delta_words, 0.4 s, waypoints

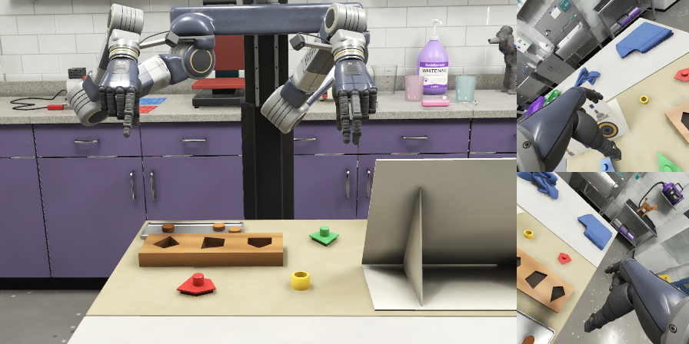R -268 236 1233, 0 100 0, 3 0 -100, 72, tips 15 -12 123, 15 105 124, 6 44 74, -10 40 66, -21 39 59. L 167 243 1172, 0 100 0, -3 0 100, 96, tips 15 12 123, 23 -106 124, 6 -106 125, -10 -40 66, -21 -39 60. Base. Camera 1324, -1 27 96, 100 2 0

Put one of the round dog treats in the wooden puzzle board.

R right 5 down 23 away 16 ccw 2 close 15t500511501i500489501m500500501r500500500l500500500 L right 24 down 16 away 8 cw 7 close 14t500489501i501515501m500512500r500500500l500500501 B500500500
